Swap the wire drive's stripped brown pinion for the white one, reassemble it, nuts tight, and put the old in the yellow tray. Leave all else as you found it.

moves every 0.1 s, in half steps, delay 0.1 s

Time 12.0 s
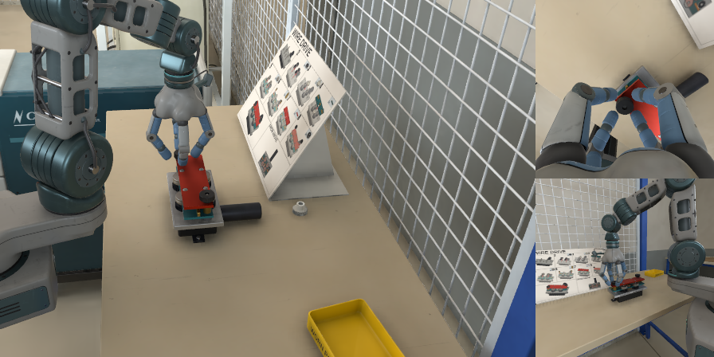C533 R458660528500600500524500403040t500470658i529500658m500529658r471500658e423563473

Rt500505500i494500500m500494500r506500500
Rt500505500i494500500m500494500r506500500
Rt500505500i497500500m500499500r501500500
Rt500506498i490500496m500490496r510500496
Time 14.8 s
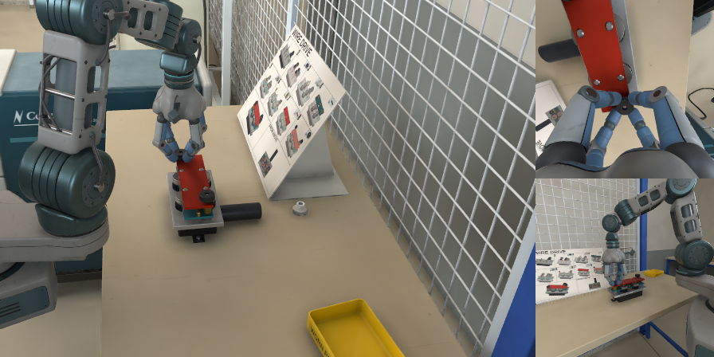C533 R458660528500600500421500562022t500480656i520500657m500521657r479500657e431565468

R500498500499390498500
R500498500499390498500
R500500500500390500500t500522487i464501475m500462474r537501475
R500500500500390500500t500508496i486500493m500486493r514500493
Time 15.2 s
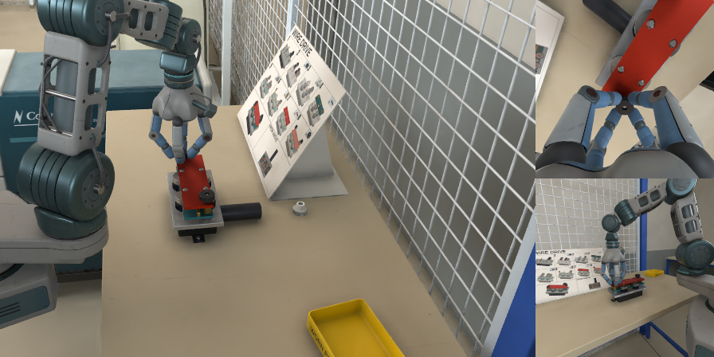C533 R458660528500600500401500487022t500480656i520500657m500521657r479500657e431566467

R500500500502398499500t500499500i501500500m500501500r499500500
R500500500502436499500t500497500i503500500m500503500r497500500
R500500500500482500500t500495500i505500500m500505500r495500500
R500500500500540500500t500491500i510500499m500510499r491500499
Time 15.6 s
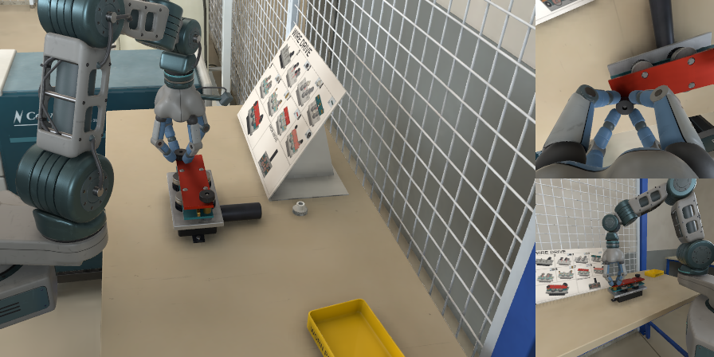C533 R458660528500600500424500435028t500477656i523500658m500524658r476500658e432566467

R500500500500584500500t500492501i508500500r492500500
R500500500500606500500t500495501m500505500r495500500
R500500500500610500500e503502501
R500500500500610500500
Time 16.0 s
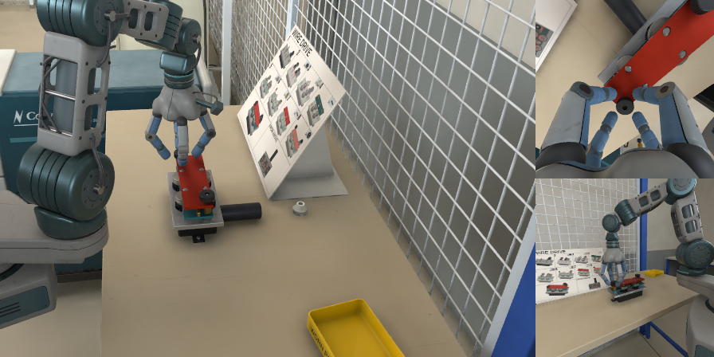C533 R458660528500600501401500489045t500468657i531500657m500532657r469500657e431566467

R501500497500610500500
R500500500500608500500
R499500503498608501500
R500500500498610501500
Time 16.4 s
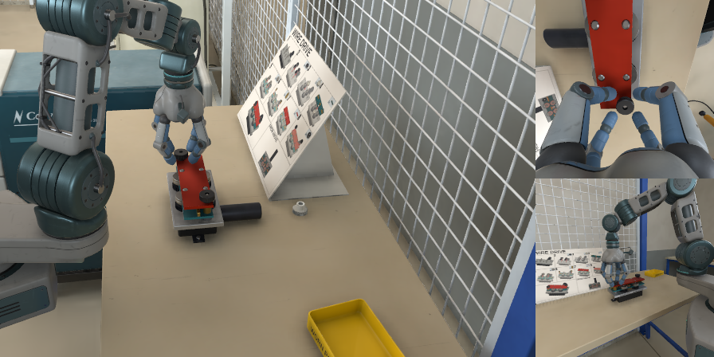C533 R458660528500600500422500563045t500468657i532500657m500532658r469500657e431566467

R500500500500610500500
R500500500500608500500
R500500500500608500500
R500500500500610500500
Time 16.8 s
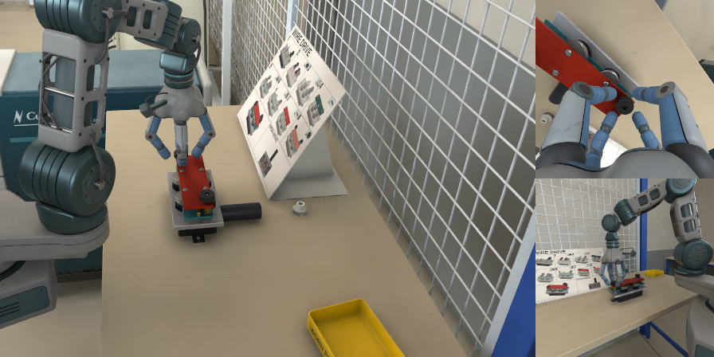C533 R458660528500600500491500600045t500468657i532500657m500532658r469500657e430565468

R500498500500610500500
R500500500500610500500
R500500500500608500500
R500500500500608500500
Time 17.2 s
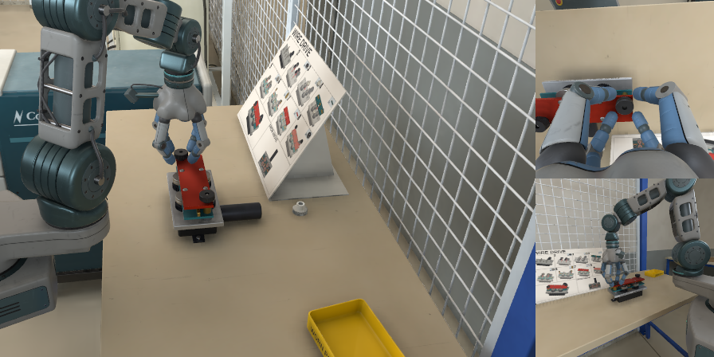C533 R458660528500600500557500582045t500468657i532500657m500532658r469500657e429564469

R499500498500608500500e497500499
R500500500500610500500
R502500499500610500500
R500500500500608500500
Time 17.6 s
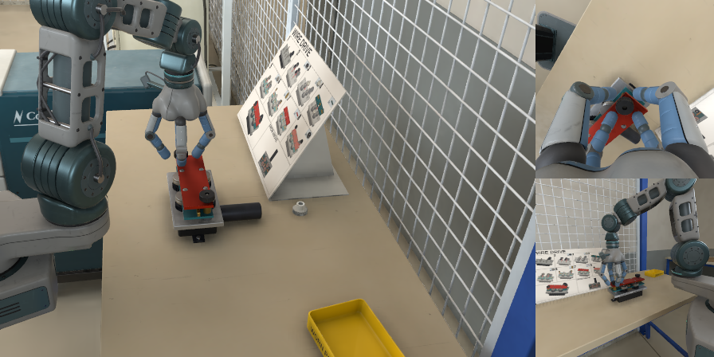C533 R458660528500600500600500506045t500468657i532500657m500532658r469500657e428564470

R500500500500608500500t500505500i495500500m500495500r505500500
R500498500500610500500
R500500500500610500500t500505500m500495500
R500500500499608498500t500505500i495500500m500495500r505500500
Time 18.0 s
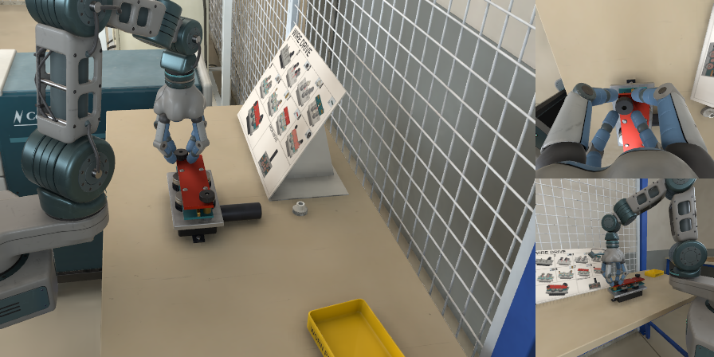C533 R458660528499600500574500433037t500472657i528500657m500528658r472500657e426564471

R500500500499602498500t500505500i495500500m500495500r505500500e492498502
R500500500500564500500t500505500i495500500m500495500r505500500
R499500498500524500500t500505500i495500500m500495500r505500500
Rt500500499i495500500m500494500r501500500
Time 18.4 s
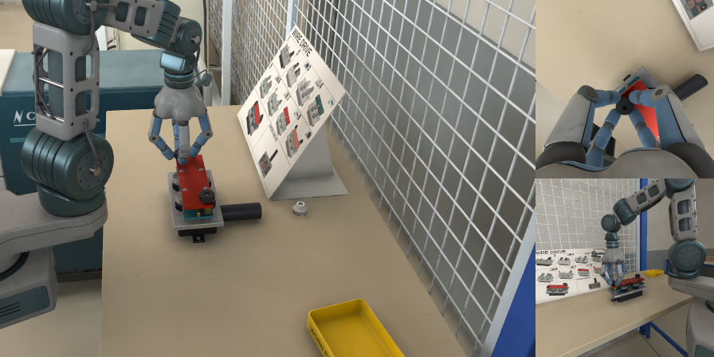C533 R458660528500600500525500403027t500477658i523500657m500523658r477500658e424563472

R500500500500500500500t500506497i491500496m500490496r509500496
Rt500518490i474500485m500473484r526500485
Rt500526485i463500474m500462473r538500474
R500500500500476500500t500521489i470500481m500469480r531500481
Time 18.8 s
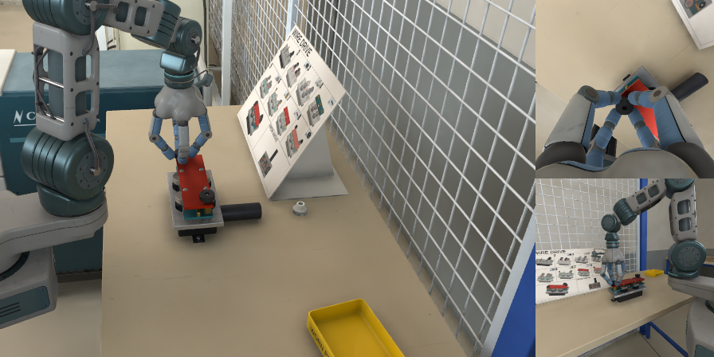C533 R458660528500600500525500403023t500479657i521500657m500521658r479500657e424563472

R500498500500434500500t500519490i472500483m500472482r528500483
R500498500500402500500
R500498500500392500500t500520489i471500481m500470480r530500481
R500498500500390500500t500521489i469500480m500468479r532500480
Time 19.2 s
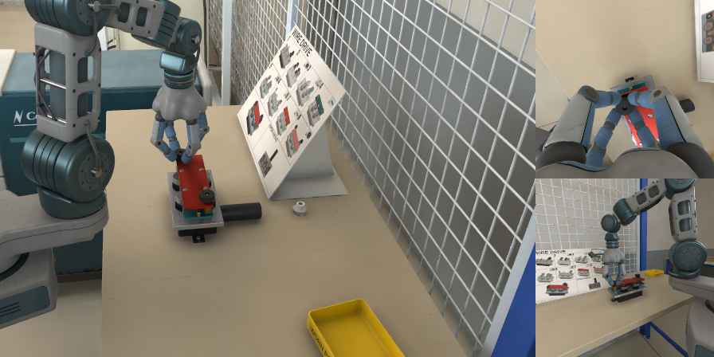C533 R458660528500600500569500427023t500479656i520500657m500521657r479500657e425564472

R500498500501390502500t500522488i468500479m500467478r533500479
R500498500501390502500t500521489m500468479r532500480
R500498500500392500500i469500480
R500498500500392500500
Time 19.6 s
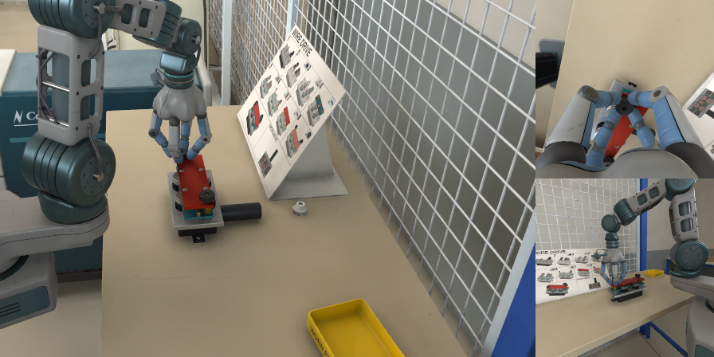C533 R458660528500600500600500499023t500479656i520500657m500521657r479500657e427564470

R500498500500390500500
R500498500500390500500t500520489i470500481m500469480r531500481
R500498500500390500500
R502498499500392500500
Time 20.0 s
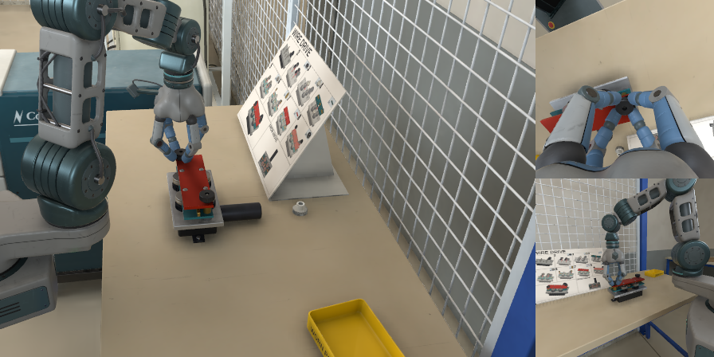C533 R458660528500600500578500563023t500479656i520500657m500521657r479500657e428564469

R502500499500392500500
R500500500500390500500
R500498500500390500500
R500500500500390500500
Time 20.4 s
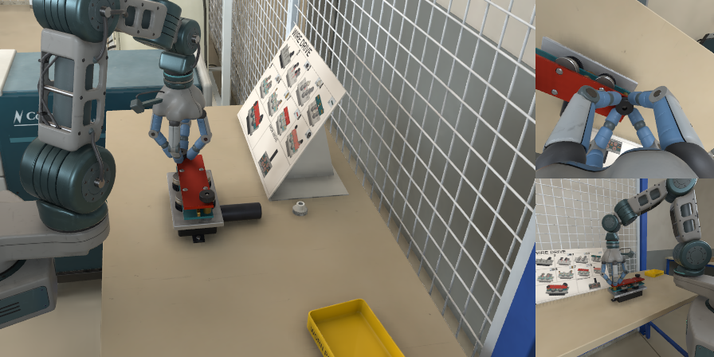C533 R458660528500600500499500600023t500479656i520500657m500521657r479500657e430565468

R501500502500392500500
R501500502500392500500
R501500502500390500500
R501500502500390500500
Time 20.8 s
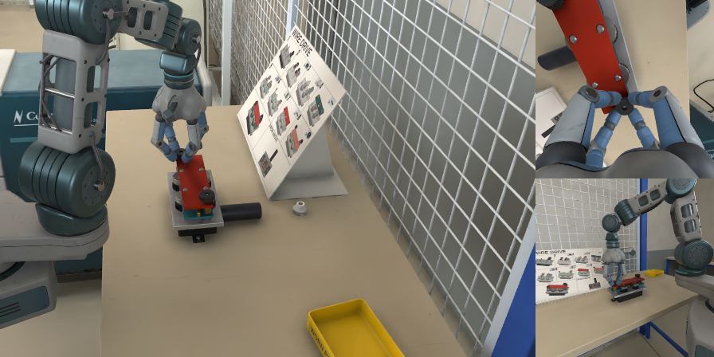C533 R458660528500600500428500570023t500479656i520500657m500521657r479500657e431565468

R501500502500390500500
R500500500500390500500
R500500500502390499500
R500500500502392499500t500510496i484500492m500483492r516500492
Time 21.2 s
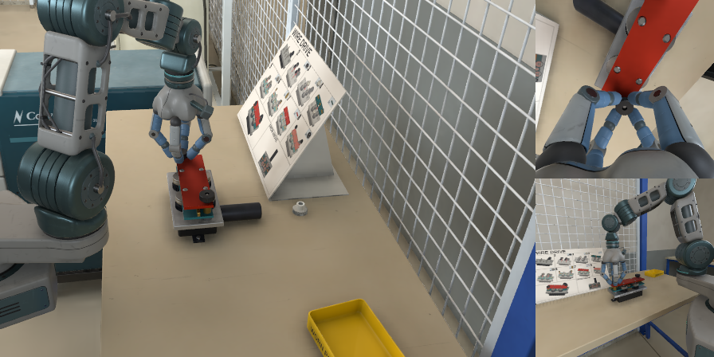C533 R458660528500600500400500497023t500479656i520500657m500521657r479500657e431566467

R501500502500392500500t500500501i501500500m500501500r501500500
R501500502500414500500t500498500i502500500m500502500r498500500
R500500500500456500500t500496500i504500500m500504500r496500500
R500500500500512500500t500491499i508500499m500508499r491500499
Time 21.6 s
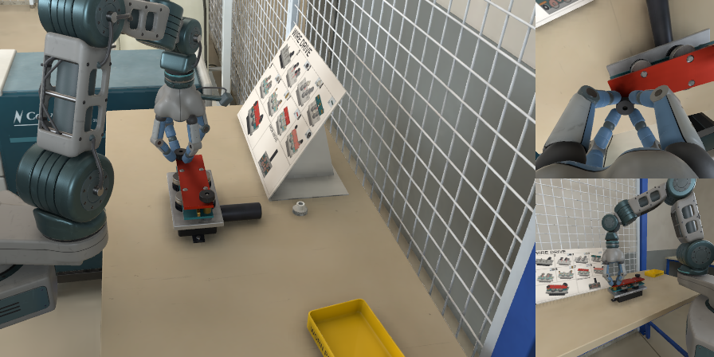C533 R458660528500600500424500435027t500477657i523500657m500524658r477500657e432566467

R500500500500566500500t500491500i509500500m500509499r491500500
R500500500500598500500t500494500i506500500m500506499r494500500e501502497
R499500498500608500500t500498501m500503501
R501500497500610500500
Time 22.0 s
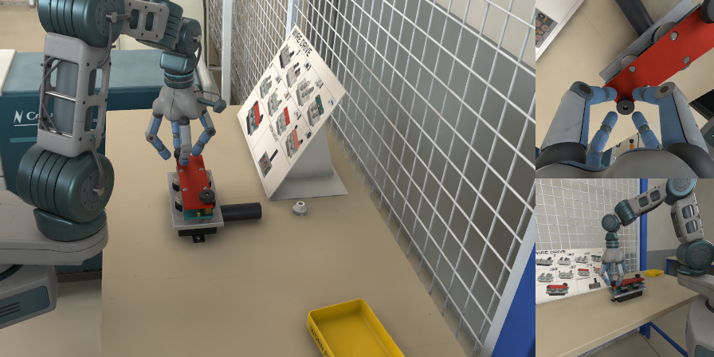C533 R458660528500600500402500479044t500469657i531500657m500531657r469500657e432566467

R500500500500610500500
R501500502500610500500m500499500
R500500500500608500500
R500500500498608501500
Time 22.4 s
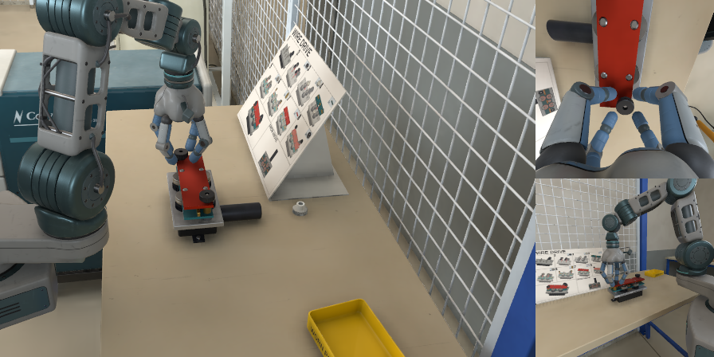C533 R458660528500600501417500555045t500468657i531500657m500532658r469500657e431566467

R500500500498610501500
R500500500500610500500
R500500500500608500500
R500500500500608500500
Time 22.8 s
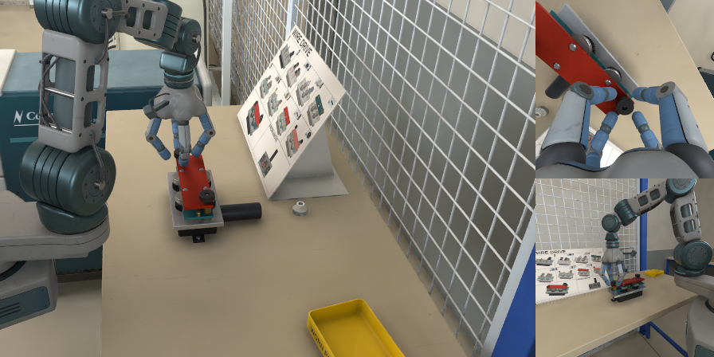C533 R458660528500600500481500598044t500468657i531500657m500531658r469500657e430565468

R500500500500610500500e501498502
R500500500500610500500
R502500499500608500500
R500500500500608500500
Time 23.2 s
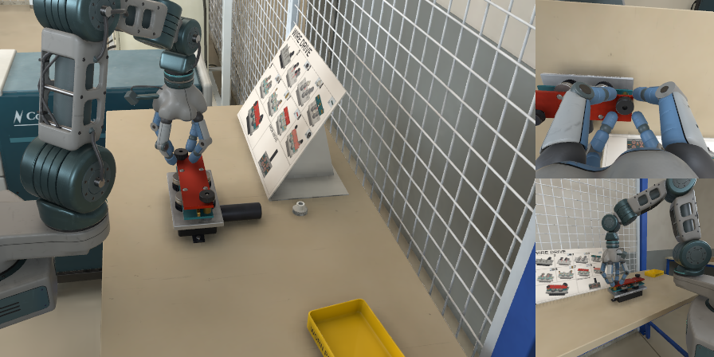C533 R458660527500600500557500582044t500468657i531500657m500531658r469500657e430565469

R498500501500610500500
R500500500500610500500
R500500500500608500500
R500500500500608500500
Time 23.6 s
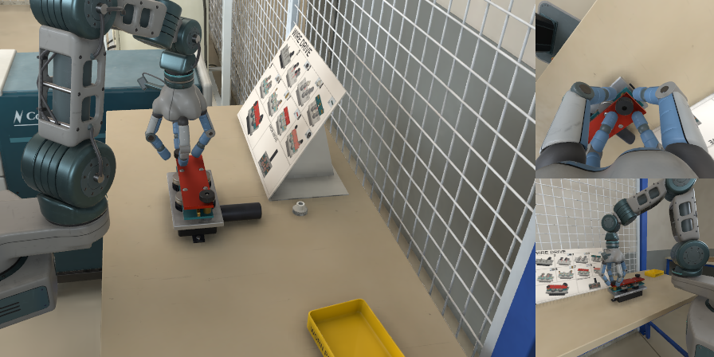C533 R458660528500600500597500526044t500468657i531500657m500531658r469500657e428564470

R499500498500610500500
R500500500500610500500t500505500i496500500m500494500r504500500e494500501
R500498500500608500500
R502500499500608500500t500505500i496500500m500494500
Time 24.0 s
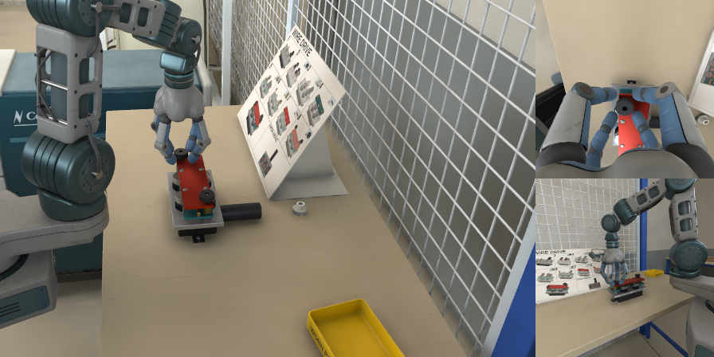C533 R458660528500600500581500441039t500471658i530500657m500529658r470500657e426564471

R500500500500608500500t500505500i496500501m500494500r504500501
R498500501500586500500t500505500i496500500m500494500r504500500
R500500500499544498500t500505500i495500500m500494500r504500500
R500500500t500505500i494500500m500499499r505500500
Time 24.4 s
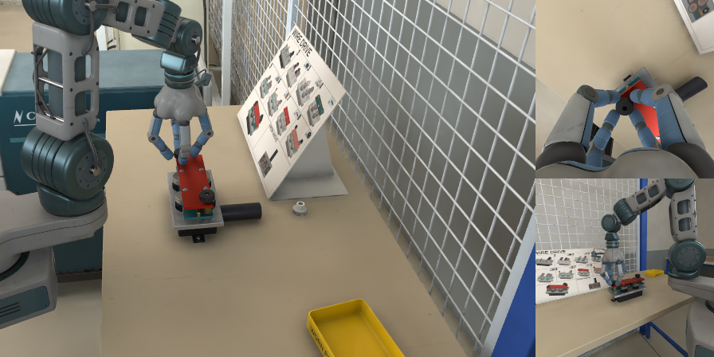C533 R458660528500600500526500403027t500477658i525500658m500523658r475500657e424563472

R500500500500500500500t500500499r505500500
Rt500500499i498500500r501500500
Rt500509496i488500494m500484493r511500494
Rt500518492i477500487m500473487r523500487
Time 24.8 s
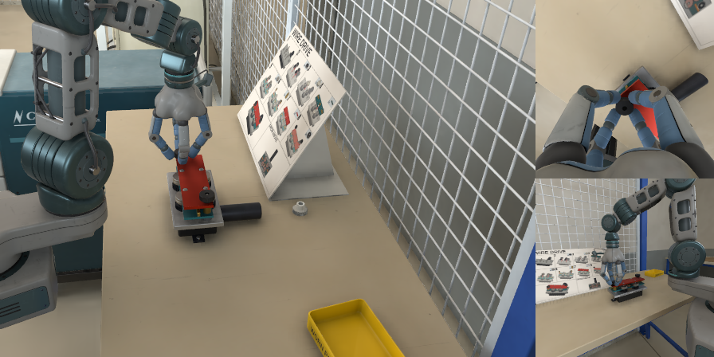C533 R458660528500600500524500403027t500477657i522500658m500523658r477500658e424563472

Rt500523488i468500480m500465480r532500481
R500500500500476500500
R500498500500434500500i470500481m500467480
R500498500500402500500r530500482
